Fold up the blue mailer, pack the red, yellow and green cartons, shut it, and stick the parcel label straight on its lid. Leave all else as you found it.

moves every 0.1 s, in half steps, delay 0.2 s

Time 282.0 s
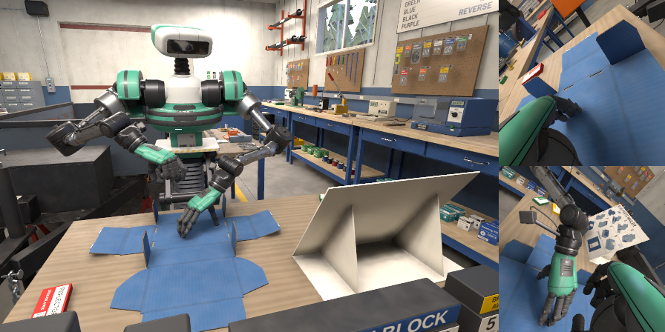C516 R445567438515599500599485492017t517524606i517570607m506544575r491540566l479539560e346543481 L461607446498600498586503551096t516512623i521395624m504392625r488393621l472397603e531552527

R504580520503500524500t498485512i498515513 L543454511504500499500t502492502
R508594517502500518500t499487515i499513515e513516503 L555442509500500502500t499504499m499498499
R506598511500500510500 L571454510497500505500t498510497m498491498
R506596507i500502504 L586470511495500507500t498510497m498490498
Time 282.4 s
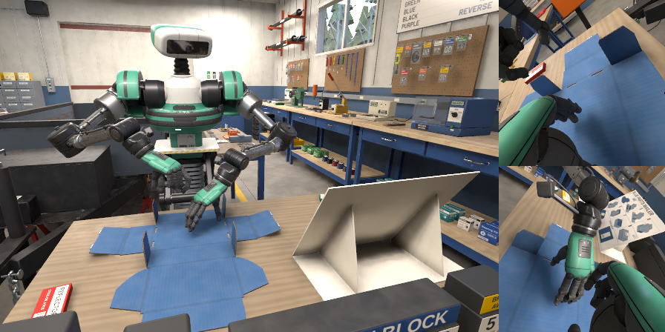C516 R445579441502600502600498492038t515511615i515584617m506544575r491540566l479539560e348544480 L468601448498600500586502551087t518501626i521394624m506405628r488393621l472397603e535549528

R505584503 L596484509496500509500
R504560501t500499501 L600490508494500511500t499503499m500497499
R504534501 L604494509494500511500
L605498513496500509500
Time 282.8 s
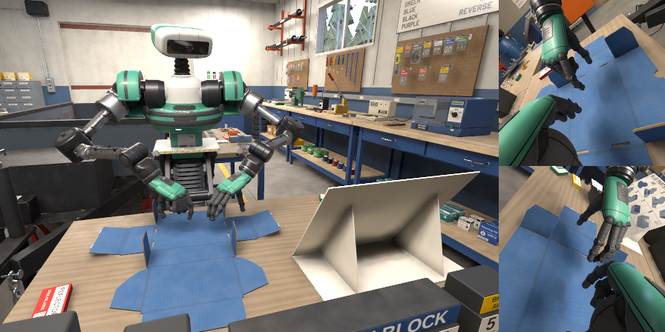C516 R446597442499600502600501492045t515506623i515589624m506544575r491540566l479539560e350549483 L486595450493600496586509551096t516512623i521394624m504395626r488393621l472397603e544544537

R498502500t500499500 L597504515497500507500
L587510515
L568512512498500502500
L547512511500500500500
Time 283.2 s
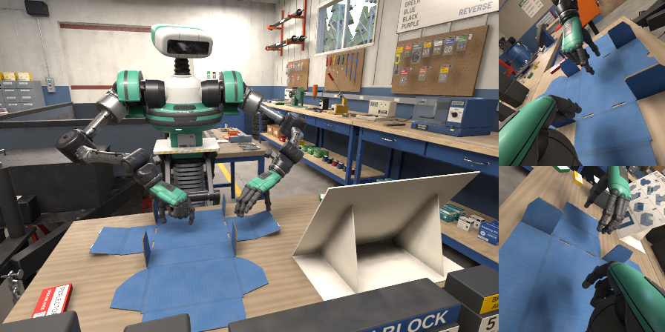C516 R446600442499600502600501492047t515504623i515589624m506544575r491540566l479539560e351550484 L509595452486599492585516551096t515512623i521394624m504394625r488393621l472397603e549540548

L528508506
R500500500
hold
hold
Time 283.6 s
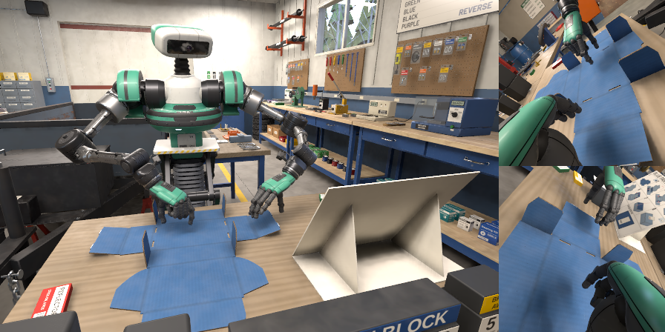C516 R446600442499600502600501492047t515504623i515589624m506544575r491540566l479539560e351550484 L516597454486599492585517551096t515512623i521394624m504394625r488393621l472397603e550540549

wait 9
Rt500499500i501503500m500500502
Rt500494501i502508501m499503519r500497509l500500502
Rt500488501i504512501m498525542r498510538l501499523
Rt500486499i505510500m498549545r496541554l497520545
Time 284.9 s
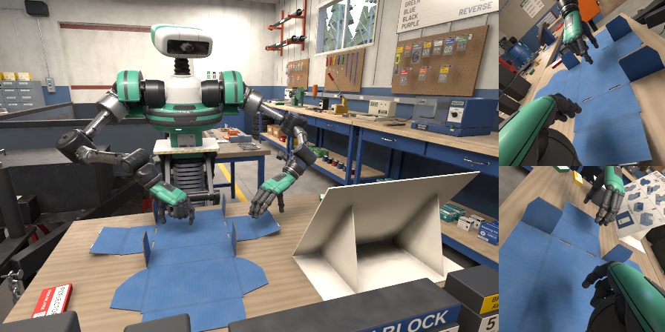C516 R446600442499600502600501492051t515502624i516593624m506543580r491539568l479539560e351550484 L516597454486599492585516551096t515512623i521394624m504394625r488393621l472397603e550540549

Ri504508499m499557528r496561542l493555542
Rm500534508r499552517l492563518
Rm500518500r501527502l494544496
Rt500499500m500507500r501514498l500515495
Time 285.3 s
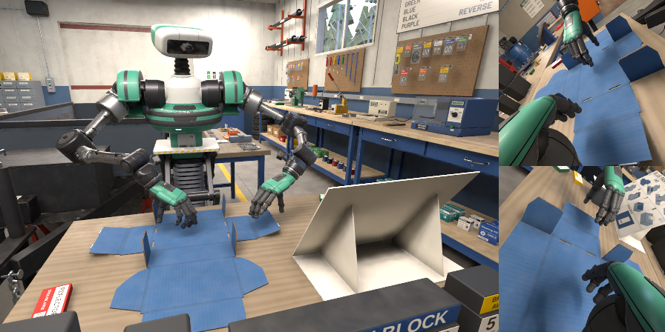C516 R446600442499600502600501492096t515489623i521604624m504595626r486586623l474575610e351550484 L516597454486599492585516551096t515512623i521394624m504394625r488393621l472397603e550540549

Rm500505500l501504498
Rl501501500
Rl500503499 Li499500500m500505500r500501500
Li497500500m500528496r500517501l500505503
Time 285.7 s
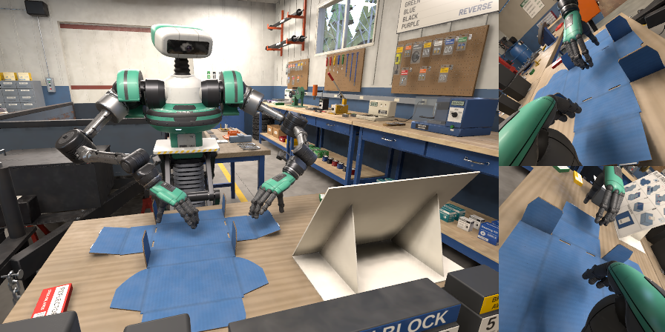C516 R446600442499600502600501492096t515488623i521606624m504606625r488607621l472602603e351550484 L516597454486599492585516551096t515512623i521394624m504394625r488393621l472397603e550540549

Li495500500m501553477r501550489l502530506
Li495500500m501552460r502563460l506559489
Lm501531456r502543449l507557460
Lm500511476r502516461l506529452
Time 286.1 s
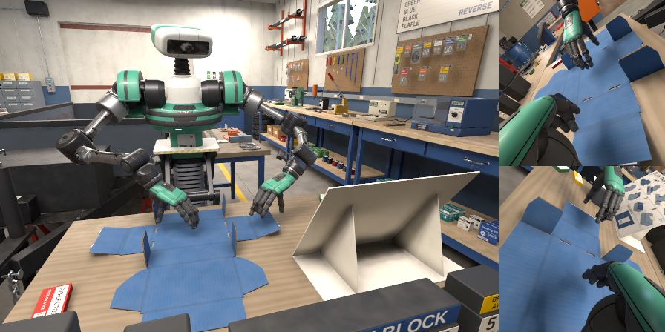C516 R446600442499600502600501492096t515488623i521606624m504606625r488607621l472603603e351550484 L516597454486599492585516551077t515512623i517394624m505446603r488444608l473432608e550540549

Lm501502493l501505470
Lm501501496r500500497l500499492
Lr500500498l500500498
R502502502 Lt500492502i500502501m500500496r500500497l500500498
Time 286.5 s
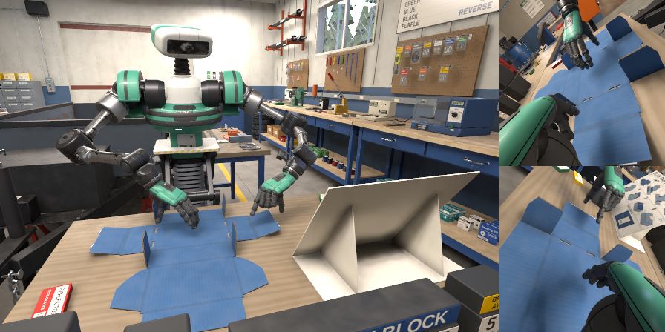C516 R446600442499600502600501492096t515488623i521606624m504606625r488607621l472603603e351550484 L516597454486599492585516551072t515512623i515395624m506456579r490460570l479461562e550540549

R507520505 L502506502t500487501i500508501
R514542507498502500500 L504514501t500485500i500512501
R511544506 L506516501t500488495i500512498l500500499e499500496
R507534503 L506514499t500489489i500512491
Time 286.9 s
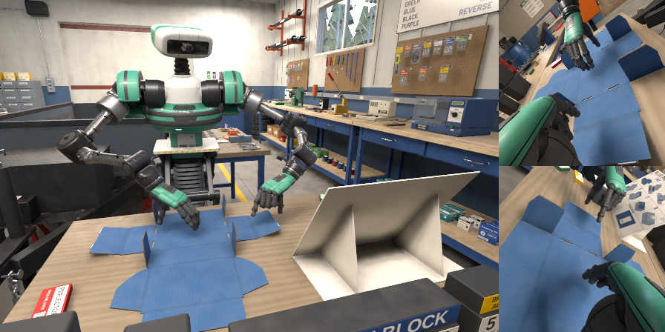C516 R447603443499600502600501492096t515488623i521606624m504606625r488607621l472603603e351551484 L516598454486599492585516551059t515502624i515402625m506456574r490460567l479461560e550540549

R500524500 L506512499t500488484i500513483
R496526501 L504514501t500495491i501510485
R496526501m499503501 L506516499t500495493i500503493
L507516496t500498499i500500501
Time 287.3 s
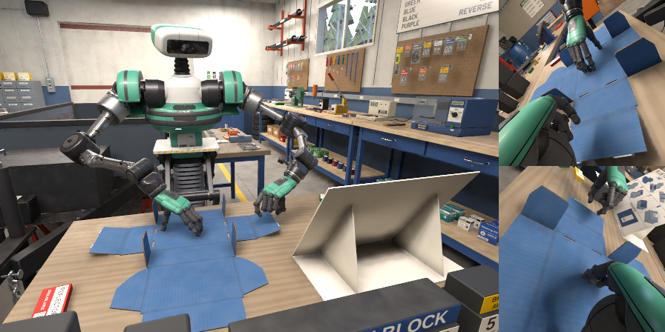C516 R449608443502600499600498491096t515488623i521606624m505605624r488607621l472603603e353553485 L517601454486599492585516551032t516486610i516422610m506456574r490460567l479461560e549541549

Rm499503502 L507516496t500491497i500506500m500500498r500499498l500499498
Rm499504502 L505514497t499500500i500501499m500501500r500499499l501500500
L505512497t500495499i501506497m500500499r500500498l500500499
Rm498505502 L505510497t501502499i500498499m500500501r500500501l500500501
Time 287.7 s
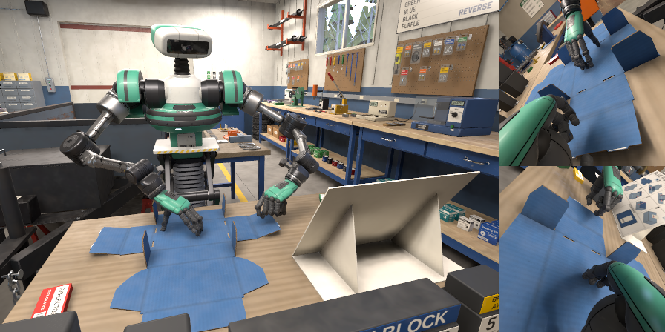C516 R449608443503600499600497491096t515487623i521606624m505604624r488607621l472603603e352554486 L518604454486599492585516551025t516480607i516425609m506457573r490460565l479461558e549542548

R498524500504500507500t500501500 L505508497t501502499i500498499
Rm498506501 L504508497
hold
Rt500502501m498507501 L502506498
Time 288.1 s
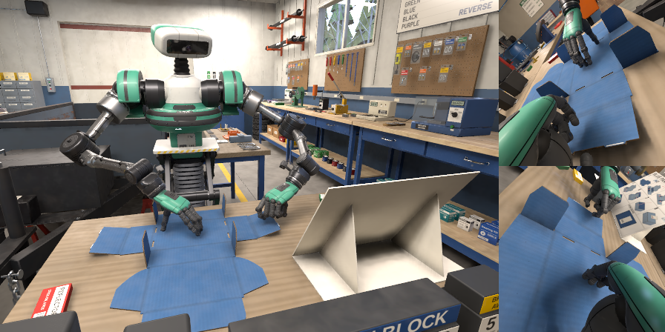C516 R449608443504600499600496491096t515487622i521606624m505604625r488607621l472603603e352554486 L519606454486599492585516551028t516483607i516423607m506457574r490460566l478461559e548543548

Rm497508501 L501514496
L501524496
R498526500t500502500m497509500 L499524496
L499518496
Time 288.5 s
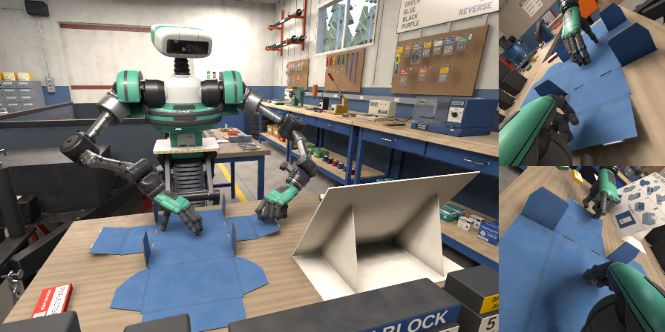C516 R449607443504600499600496491096t515487623i521606624m505604626r488607621l472603603e352554486 L519608454486599492585516551028t516483607i516423607m506457574r490460566l478461559e548543548

Rm497509499 L495512495
Rm497510499 L489506494
Rt500502500 L484504493
Rt500503501 L482502492
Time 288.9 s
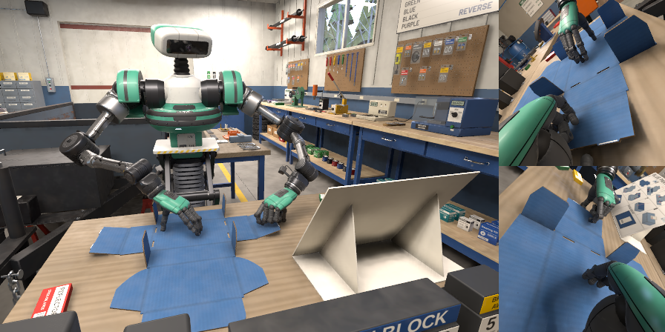C516 R449608443504600499600496491096t515488622i521606624m504607626r488607621l472603603e352554486 L518611454486599492585516551028t516483607i516423607m506457574r490460566l478461559e547545547

Rt500504501m498503500 L480498492
Rt500505501m499500500 L482496492
Rm500498501 L486486493
Rm500497501 L489474494
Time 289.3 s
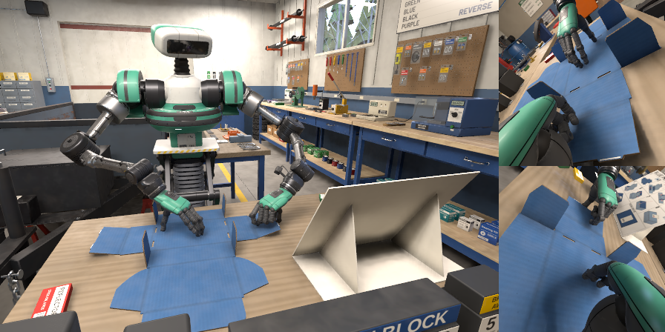C516 R449608443502600499600498491096t515487622i521606624m503613624r488607621l472603603e353554485 L513610453486599492585516551028t516483607i516423607m506457574r490460566l478461559e546545546

Rt500505501m500495502 L489464494
Rm500493502 L485460495
Rm500492503 L480458492e509482496
Rm501491503 L474456491
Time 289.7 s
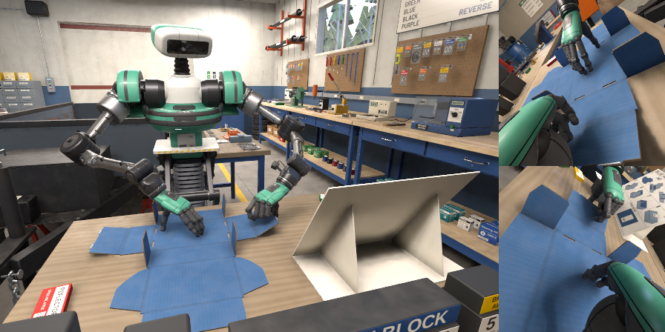C516 R449608443502600499600498491096t515487622i521606624m503614624r488607621l472603603e353554485 L511604452486599492585516551029t516483607i516423607m506457574r490460566l478461559e547544547

Rm501489503 L467456488
Rm501488503 L463460489
Rm501487503 L474474491
Rt499505501m501486503
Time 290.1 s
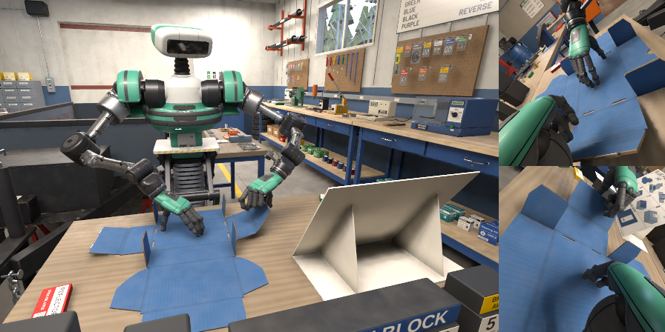C516 R449608443502600499600498491096t516487622i521606624m503613624r488607621l472603603e353553485 L505595451486599492585516551029t516484607i516423607m506457574r490460566l478461559e549541546

Rm501485504
Rm501484504
Rm501483504
Rm501483503
R493524504t499505501m501482503 Lt499500500
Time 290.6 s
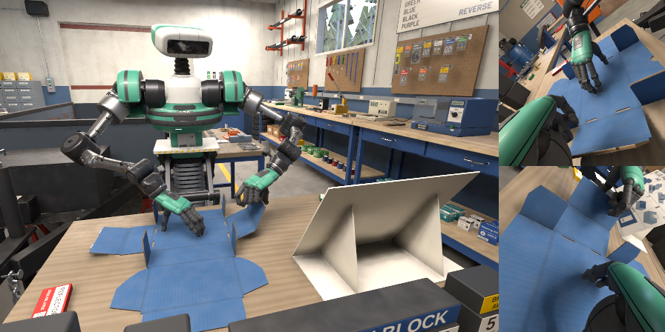C516 R450608443503600499600497491096t515487622i521606624m503611625r488607621l472603603e353554485 L502592451486599492585516551029t516484607i516423607m506457574r490460566l478461559e549540545

Rm502481503
hold
Rm502480503
Rm502479503
Rm502478503
Rm502477503 Lt500499499
Rt499505501
hold
Rm501481502
hold
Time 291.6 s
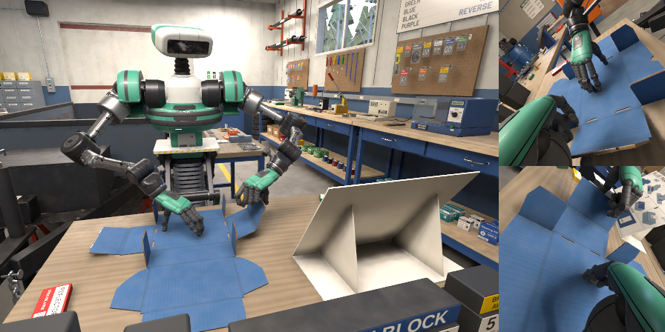C516 R450608443503600499600497491096t515488622i521606624m504605625r488607621l472603603e353554485 L502593451486599492585516551028t516483607i516423607m506457574r490460566l478461559e549540545

Rm501484502
Rm501486502 Lt501500500
Rm502488502
Rm502490502
Rm502491502
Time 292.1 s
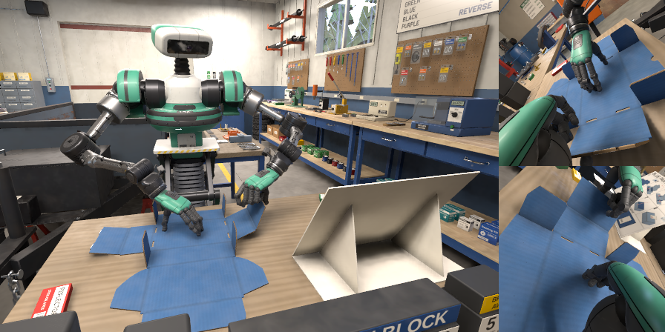C516 R450607443503600499599497490096t515489622i521606624m504601625r488607621l472603603e353554486 L502593450486599492585516551029t516483607i516423607m506457574r490460566l478461559e549540545

Rm502492502
Rm501493502
Rm501494502
Rm501495502 Lt499500500
Rm501496502
Rm502497502
Rm502498502
Rm502499502
Rm501499502
Rm501500502 Li500501501
Rm501501502 L502502498500502502500i500505501
Rm501502502 L504504497502504502500
Rt500503501m501502501 L505504497502506502500i501505500
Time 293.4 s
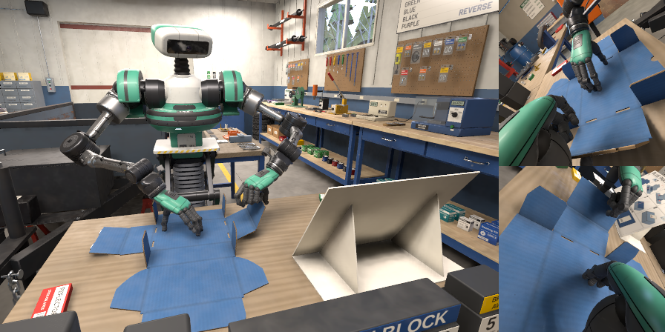C516 R449607443503600499599497490096t515490623i521606624m504602626r488607621l472603603e352554486 L502592451485599492585517550028t515484607i516425608m506457574r490460566l478461559e548540545

Rm501503501 L506502499500506500500i501505500
Rm501504501 L506502501500504500500i501505500
Rt500502500m501504501 L506502501500504500500i500505500
Rt500501500m501505500 L506502501500506500500i500505500
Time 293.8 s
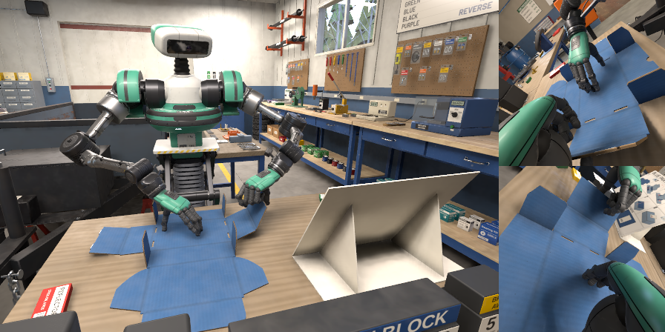C516 R449607443503600499599497490096t515491623i521606624m504603626r488607621l472603603e352554486 L503593451485599493587517547025t515484607i517431608m506457574r490460566l478461559e548541544

Rm501505500 L506502501t501500500i501505500
Rt500502501m501506500 L506502501502504500500i501505500
L506502501502504500500i501505500
Rm501507500 L506502501500506500500i500505500
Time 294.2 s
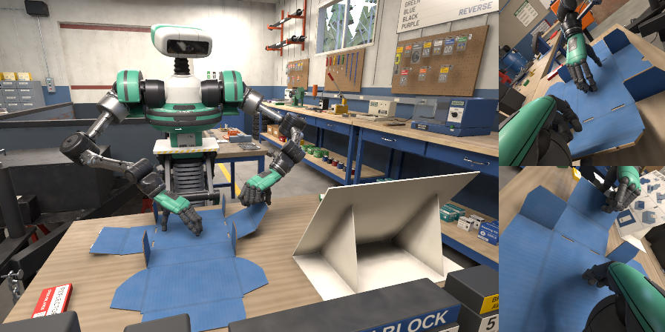C516 R449607443503600499599497490096t515491623i521606624m504603626r488607621l472603603e352553485 L504593452484599494588517544022t516484607i518437608m506457574r490460566l478461559e548541544

Rt500501500 L508502500i500505500
Rm501508500 L508502500500504500500i501506500
L506502501500506500500i501506500
Rm500509500 L506502499i501506499
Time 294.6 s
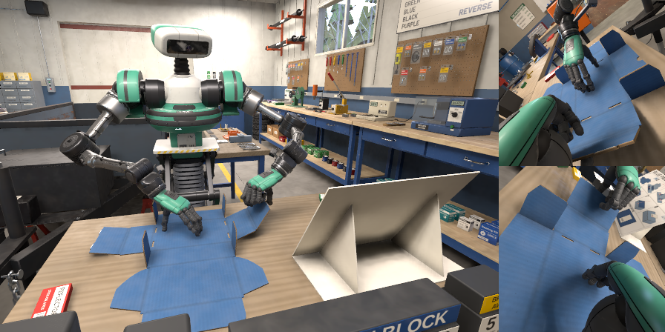C516 R449607443502600499599497490096t515492623i521606624m504604625r488607621l472603603e352553485 L506593453484599494590517541019t516484607i519443608m506457574r490460566l478461559e548541544

L506504499502504500500t500497499i500501498r500500499
Rm500510500 L506502499t500492498i500504496m500500497r500500497l501500498
Lt500488498i501507495
Rm500508499 L499496496t501489498i502508495m500500497r500500497l501500497
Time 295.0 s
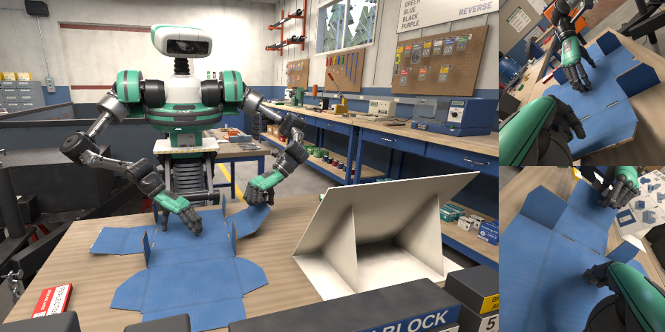C516 R449607443502600499600497490096t515492623i521606624m504605626r488607621l472603603e352553485 L506594453484599495591517538015t516482607i519448607m506457574r490460566l478461559e548541544

L492490493t501491498i502509496m500500497r500500497
L484482491502500498500t502489497i502509497m500500497r500500497l500500498
Rt501501500m500502500 L476476491501500496500t501489496m500500497r500500497l500500498
Rm501499501 L467472488503500495500t501489495i502509495m500500497r500500497l500500498
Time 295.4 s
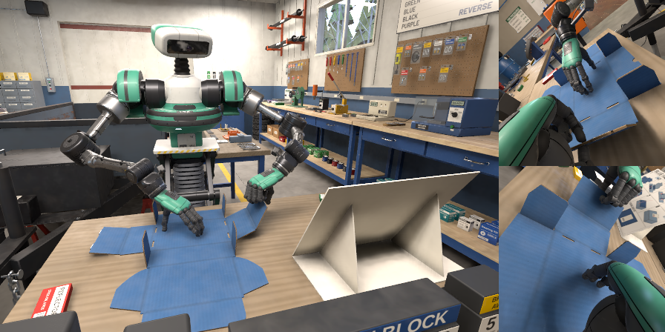C516 R449608443501600499600498491096t515491623i521606624m504612625r488607621l472603603e353553485 L506592453484599495591516538000t517471606i521455603m506457569r490460562l479461556e548541543

Rt502501500m501497501 L462472485503500495500i502510493m500500497l500499498
Rm501496501 L458474484503500493500i503510491m500500497r500499497l500499498
Rm501494502 L454476483503500493500l500499498
Rm501493502 L449482482503500495500i503511490m500499498l500499498
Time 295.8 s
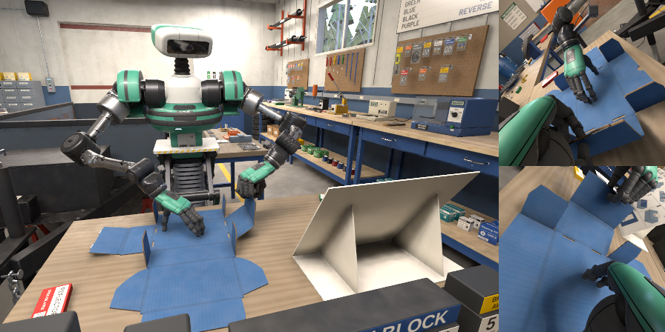C516 R449608443501600499600499491096t515491623i521606624m504613624r488607621l472603603e353553485 L498585451489599497592512538000t517467608i520453607m506457565r491460558l479460553e547539539

Rm501492502 L447486482503500495500t502493494r499499499e489496468
Rt503502501m501491503 L445494481503500493500
Rm501490503 L443498481
Rt503502501m501489503 L443506481503498495500t501494495m500499499r500498499
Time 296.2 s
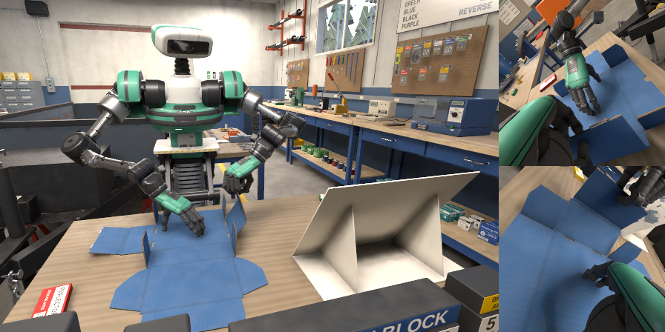C516 R450608443501600499600499491096t515490622i521606624m504612624r488607621l472603603e353554485 L488581449494600499592506538000t517467607i520451608m506456563r490458556l478459551e545539533

Rm501488503 L447512482503498495500
Rt503503501m501487503 L454516483t501495497i504515488
Rt503502500m501486503 L462518483502498498500t501496498i503514489
Rm501485503 L477518488t500499500i501507496
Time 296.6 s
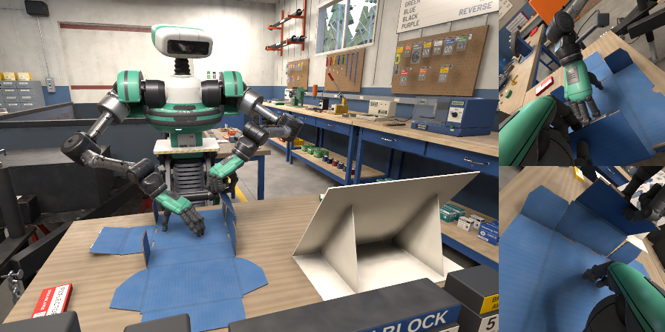C516 R450608443502600499600498491096t515490623i521606624m504612624r488607621l472603603e353554485 L477581447497600500593502538000t517466605i519449609m506455562r490457556l478459551e540540526

Rt504502501m501484503 L490514492t500501500i500501499
Rt504503501m502483503 Lt500502500i500501499
Rm502482503 Lt500503501i500500499
Lt500503501i500499499
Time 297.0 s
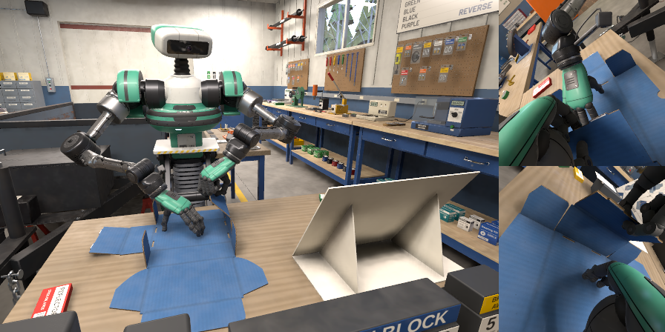C516 R450608443502600499600498491096t515489623i521606624m504610624r488607621l472603603e353554485 L473583446499600501593501538000t517466605i519447610m506455562r490457556l478459551e538541524

Rm501483503 L503506495500500500500t500505501i500496499m500500501r500501501
Lt500509501i499486498m500502504r500502503l501502503
L502504498t500507501i499486498m500502507r500504505l500502505
Lt500502501i499492500m500502508r500502508
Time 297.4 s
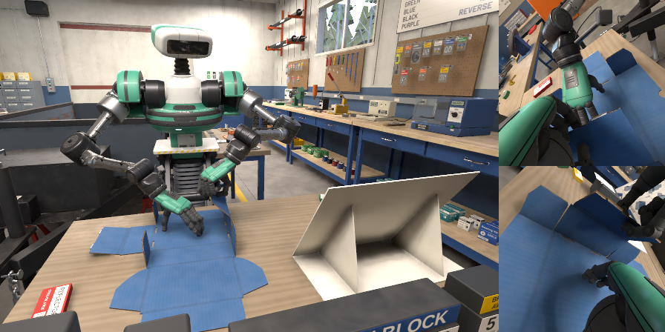C516 R450608443503600499600497491096t516489623i521606624m504606625r488607621l472603603e353554485 L473583445499600500592501538007t517471605i519444609m506455563r490457556l478459551e538541524

Rt502503501 L500502498t500502500i499496500m500500506l500500502
L499484496498492509500t500501500i499498500m500499506r500500503l501500502
Rm501488502 L498462492492482518500t500499500r500500502
L494444491490480520500t500499500i500499500m499499505
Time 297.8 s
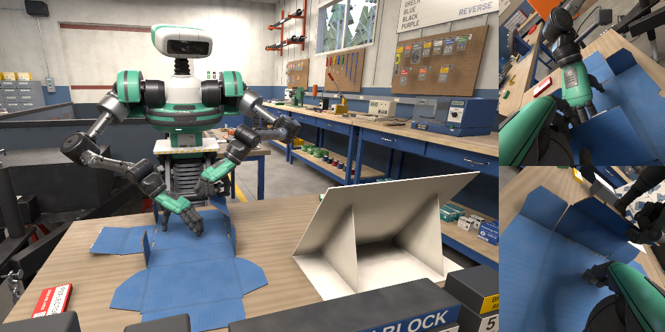C516 R450608442503600499600497491096t516489623i521606624m504604625r488607621l472603603e353554485 L473582445496600499592504540018t517477606i517431608m507457572r490460564l478461556e539541525

Rm501489502 L488436492493484516500m500500502l500500502
L484440491496490509500m500500499
R489524504t502503500m501490502 L484454491t500502500i500498500l500500502
R478502503m501491502 L480498500507500492500t499507500i499493500
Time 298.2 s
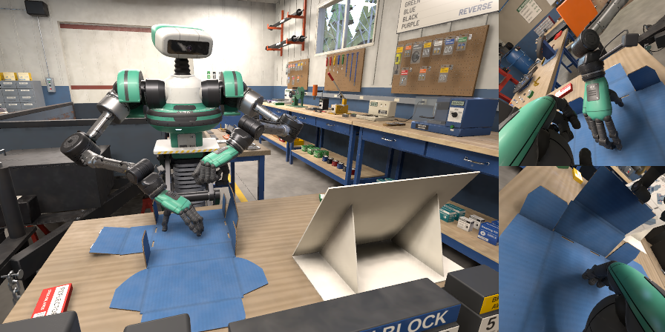C516 R450608443503600499600497491096t516489623i521606624m504604625r488607621l472603603e353554485 L471569444485599493585516550017t517476606i517430608m506456576r490460566l479461559e542540528

R463472498 L472548512512502481500t498512506i498488506
R450452488503500504500t499500501m501491502 L470584514512500479500t498515512i498484514e480510482
R443442481500500498500t498498501m500504500 L475594509509500486500t500514515i499490514e480518490
R430458478499500494500t498498500m499509498 L485598505505500493500t499509511e482526500
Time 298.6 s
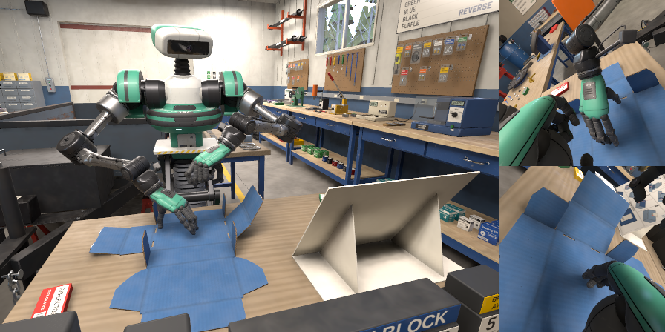C516 R445604442501600500600499491094t518492623i521606624m505596627r488607621l472603603e350552486 L467574445494600498586507550031t516485610i515421612m506456574r490460566l479461560e540540525

R418476470500500492500t499497500m499509498 L490598502t500503505i500498503
R409486464500500490500 L494580501
R404490463500500488500m500503499 L496556501
R402494463500500488500m500501500 L498530500
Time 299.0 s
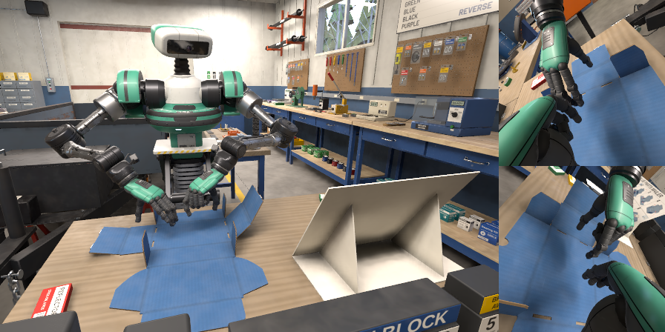C516 R429596437506600500599494491096t515488623i521606624m504605626r488607621l472603603e339547488 L464594446498600501586501551047t515496623i515412624m506456574r490460566l479461560e535545524

R403500465500500490500 Lt500501500
R410506470501500494500e471480518
R417510476501500496500
R437512482
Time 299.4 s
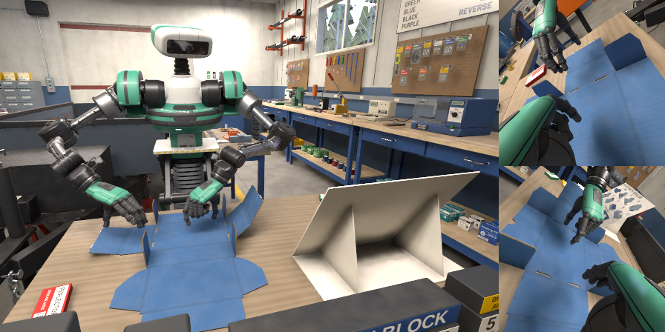C516 R407595428515599499599485491096t515487623i521606624m504606625r488607621l472603603e328542495 L463600446498600501586501551047t515496623i515411624m506456574r490460566l479461560e534548525

R457512491
R476506495
hold
R500500500
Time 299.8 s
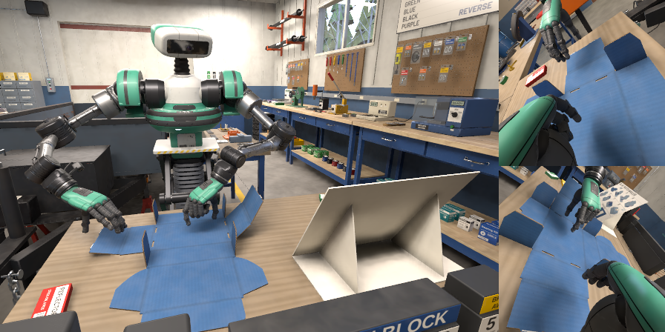C516 R397597426516599499598484491096t515487623i521606624m504606626r488607621l472603603e326540496 L463600446498600501586501551048t515496623i515411624m506456574r490460566l479461560e534548525

hold
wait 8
Lt500503500i501496501m500500507r500500503
Lt500508501i503490502m499492529r500502518l501502510
Lt500513500i505489501m498465546r498482546l500495533
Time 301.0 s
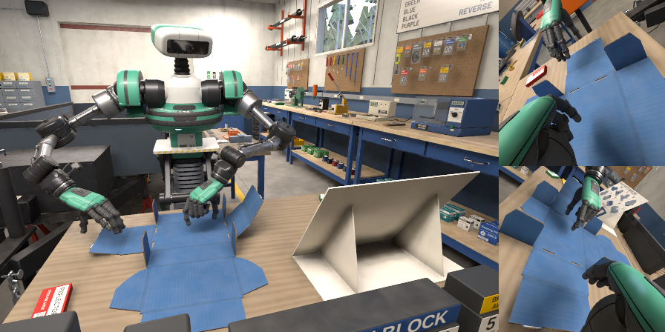C516 R397598425515599499598485491096t515487623i521606624m504606626r488607621l472603603e326540497 L463600446498600501586501551049t515496623i515410624m506456576r490460566l479461560e534548525

Lt500512500i505492500m498441540r496445552l496466547
Lt500508499i502495499m499447520r497441535l491438532
Li502495499m499473503r500453509l492445510
Li501497499m500490499r501479498l498470495
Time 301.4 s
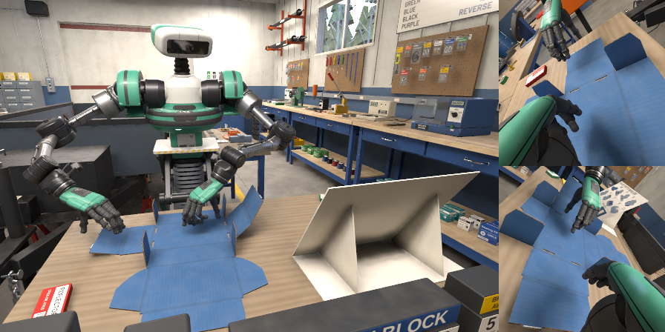C516 R397598425515599499598485491096t515487623i521606624m504606626r488607621l472603603e326540497 L463600446498600501586501551090t515510624i520398625m504412625r487428621l477443604e534548525

Lm500496500r500489498l501490496
Lr500495499l501495497
hold
Ri499500500m500486500r500493501l500501500
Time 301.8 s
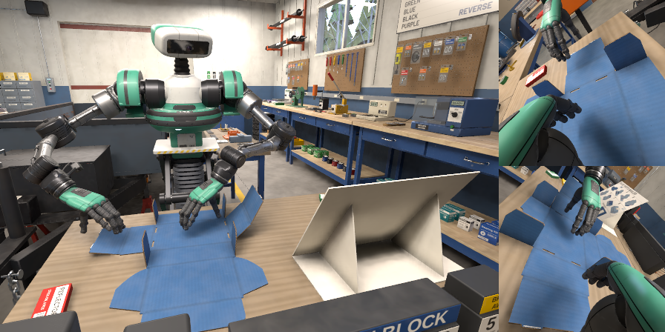C516 R397598425515599499598485491096t515487623i521606624m504606626r488607621l472603603e326540497 L463600446498600501586501551096t515512623i521394624m504394625r487394622l472399604e534548525

Ri497500500m500460489r500464498l501483506
Ri495500500m501444466r502438473l505452500 Ll500499500
Rm502456453r502446452l507438474
Rm502479463r503472453l505457453
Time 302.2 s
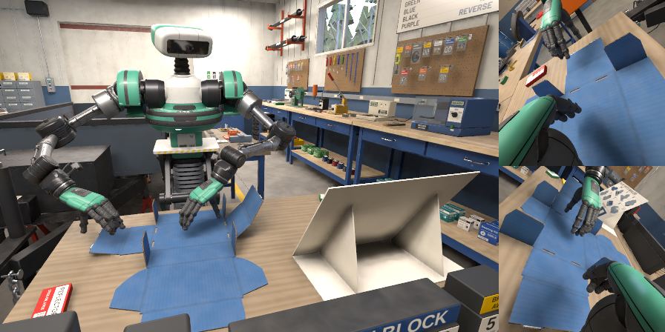C516 R397598425515599499598485491083t515487623i518606624m504564613r487567617l474582609e326540497 L463600446498600501586501551096t515512623i521394624m504393625r488393622l472396602e534548525

Ri499500500m501495482r501494474l503484462
Rm501499494l501500483
Rl500501494
R500502500t500505501i500495501m500500499r500501496l500501496 L500510502
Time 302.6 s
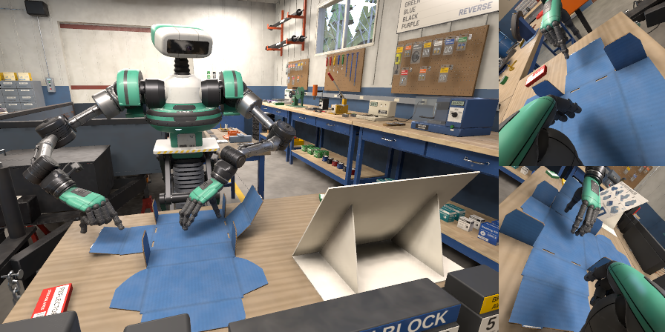C516 R397598425515599499598485491072t515487623i516605624m506544576r490539570l479538565e326540497 L463600446498600501586501551096t515512623i521394624m504393625r488393622l472397603e534548525

R498510500t500510501i500490501 L499532504500500498500
R496516501t500512501i500489501 L497546507
R496514501t500511500i499487495 L497540505500502498500
R496510501t500511494i499487488 L500528502
